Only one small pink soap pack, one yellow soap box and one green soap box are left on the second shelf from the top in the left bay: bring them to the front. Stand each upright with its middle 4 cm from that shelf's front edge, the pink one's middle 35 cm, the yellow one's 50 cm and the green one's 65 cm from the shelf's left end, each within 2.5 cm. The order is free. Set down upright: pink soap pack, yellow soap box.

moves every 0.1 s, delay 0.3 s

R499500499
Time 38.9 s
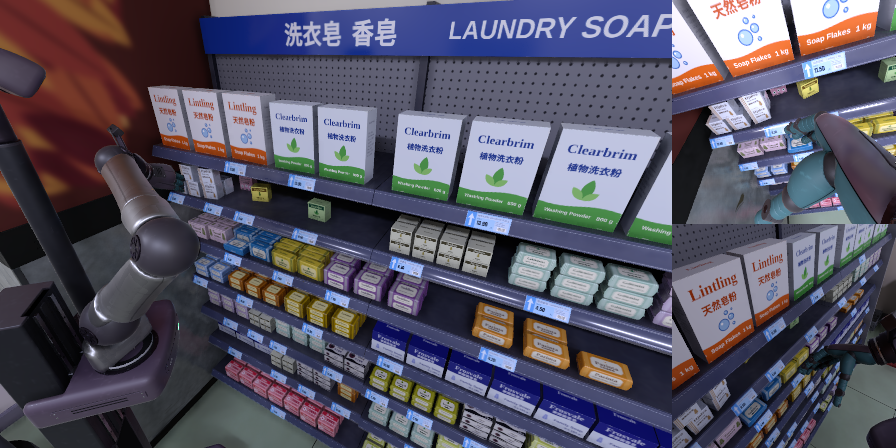C529 R364588473444563553573509567096t515488623i521606624m504606625r487607622l472604602e430571359

hold
R497504500499498500500e498498500
R494512502497496501500e495496500
R490521505495494503500e491492499
R487529507493492505500e486489500
R487534509492491508500e482485500
R489537512493492510500e478483500
R494536516495494513500e474480501
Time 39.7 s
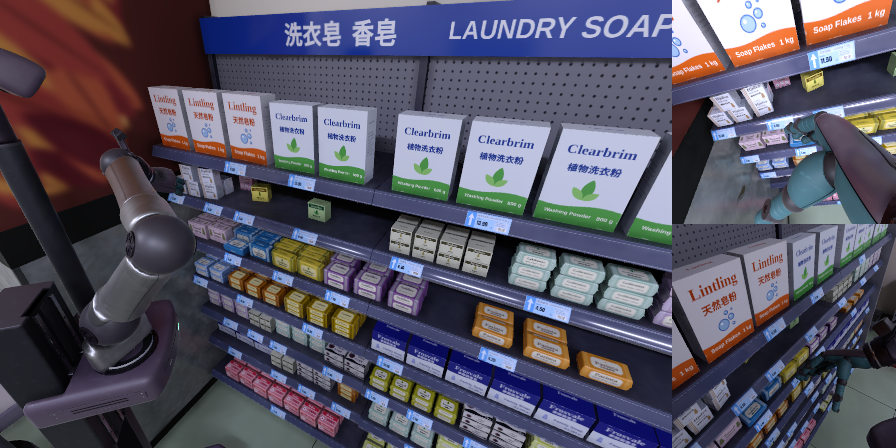C529 R361593474440564548570513571096t515488623i521606624m504606625r487607622l472604602e428570359

R503534520498498515500e470479503
R516530525502504516500e467479504
R533526529506511515500e464479506
R553521531511519513500e462479507
R575517529514526509500e461479509
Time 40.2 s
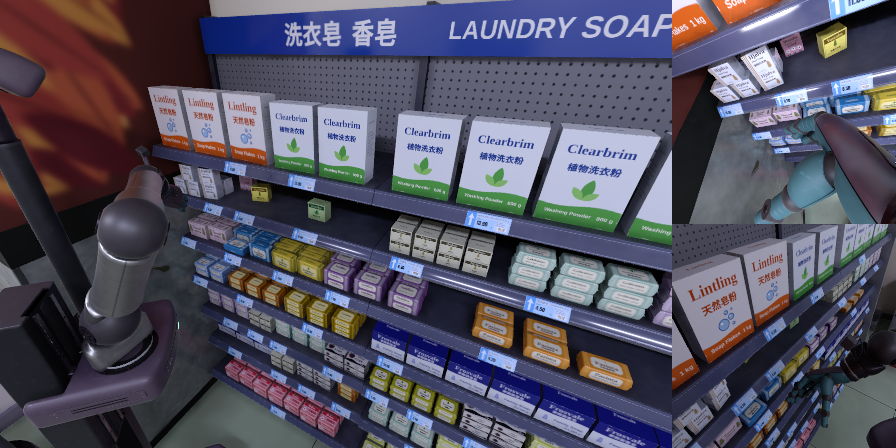C529 R357607479427558536559529575096t515488623i521606624m504606625r487607622l472604602e419562359

R596514522516534503500
R614512510516540496500e460482513
R624510493514544491500e461485514
R627507474511546486500e463487515
R623504457507546483500e464489516
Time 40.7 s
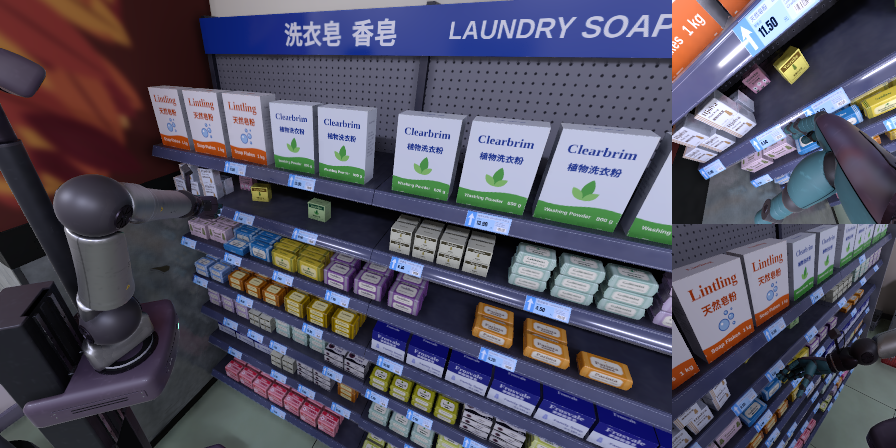C529 R381615494431537562573530562096t515488623i521606624m504606625r487607622l472604602e404554363

R611501445503544482500e467490516
R594498439500540483500e471492516
R575496440499534486500e476494514
R555496448498527488500e481496512
R536496461498519492500e487498509
